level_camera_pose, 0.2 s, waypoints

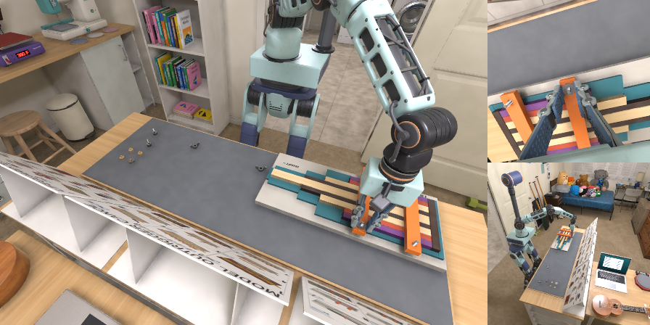R 290 522 315, 0 100 0, -92 0 40, 22. Base. Camera 610, -1 71 71, 100 1 0
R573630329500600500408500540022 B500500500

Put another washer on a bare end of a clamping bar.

R573630329500600500408500540032
